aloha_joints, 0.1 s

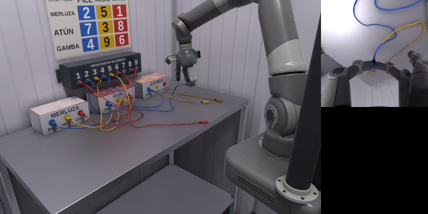R joints 29 23 30 95 -46 78 11, 607 -94 108, 2 -17 -98, 92 -39 8, 4, tips 0 -16 159, 30 98 174, 0 11 161, -30 98 175. Torso joints 681. Base. Camera -266 682 475, 76 -52 -39, -58 -82 -2
[0.500, 0.401, 0.529, 1.659, -0.795, 1.355, 0.196, 0.02, 0.000, -0.016, 0.159, 0.030, 0.098, 0.174, 0.000, 0.011, 0.161, -0.030, 0.098, 0.175, 0.681, 0.000, 0.000, 0.000]

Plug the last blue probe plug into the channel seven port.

[0.548, 0.377, 0.584, 1.692, -0.758, 1.284, -0.048, 0.00, 0.000, 0.000, 0.149, 0.030, 0.097, 0.175, 0.000, -0.012, 0.146, -0.030, 0.099, 0.175, 0.681, 0.000, 0.000, 0.000]
